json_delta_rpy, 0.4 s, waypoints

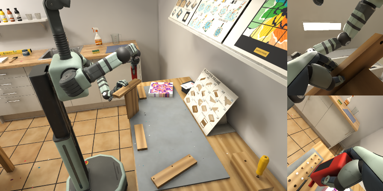R 483 178 240, -5 -1 -100, 16 99 -2, 35, tips 13 13 104, 17 60 105, 3 61 105, -11 60 102. L 369 -18 232, 47 -87 12, 6 -10 -99, 12, tips 12 -27 104, 17 -51 106, 4 -52 105, -11 -53 102. Base. Camera 185 -1081 816, 24 82 -53, 95 -32 -7

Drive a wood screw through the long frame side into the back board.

{"right": {"position": {"x": 0.1, "y": -0.1, "z": 1.0}, "grip": 0.25, "thumb": {"thumb_x": 5.4, "thumb_y": 53.1, "thumb_z": -29.0}, "index": {"index_x": 0.1, "index_y": -31.8, "index_z": -15.7}, "middle": {"middle_x": 0.8, "middle_y": -16.9, "middle_z": -6.8}, "ring": {"ring_x": 1.8, "ring_y": -7.1, "ring_z": -2.0}}, "left": {"position": {"x": 0.0, "y": -0.2, "z": -0.4}, "rotation": {"roll": 0.1, "pitch": 0.0, "yaw": 0.1}, "grip": 0.00, "thumb": {"thumb_x": 2.4, "thumb_y": -24.1, "thumb_z": -10.0}, "index": {"index_x": -0.1, "index_y": 19.1, "index_z": -7.9}, "middle": {"middle_x": 0.5, "middle_y": 7.3, "middle_z": -3.5}, "ring": {"ring_x": 0.4, "ring_y": 3.3, "ring_z": -1.1}}}
